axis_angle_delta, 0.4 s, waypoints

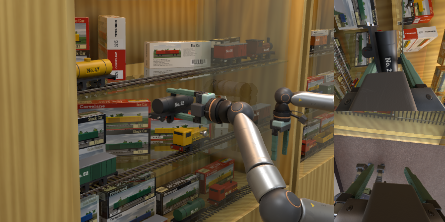R 484 -232 1090, 0 0 -100, 0 -100 0, 80. L 559 346 1374, 100 1 0, 0 0 100, 54. Camera -251 1358 1647, 62 -76 -23, -77 -63 2

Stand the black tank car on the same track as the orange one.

right position: 0.0 0.0 0.0
left position: 1.3 0.0 10.9; rotation: -0.59 -0.39 -0.71 0.7; gripper: 4.5
